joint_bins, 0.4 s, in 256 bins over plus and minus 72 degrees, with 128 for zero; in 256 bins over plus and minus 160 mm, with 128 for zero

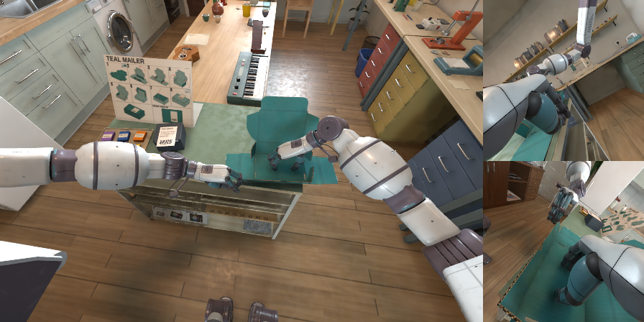R joints 47 37 -45 94 81 -73 -59, 603 -107 824, 0 3 -100, -5 100 3, 55, tips 21 20 153, 30 96 155, 6 95 155. L joints 70 59 -101 106 -5 29 53, 472 80 837, 5 -61 -79, -8 79 -61, 0, tips 17 -54 149, 31 -58 154, 4 -63 154. Torso joints 537. Base. Head 8 55. Camera 136 11 1504, 57 8 -82, 14 -99 0

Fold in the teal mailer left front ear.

128 128 128 128 128 128 128 119 128 128 128 128 128 128 128 128 128 132 125 128 121 127 133 131 0 124 145 136 130 114 135 127 122 131 128 128 128 128 128 128
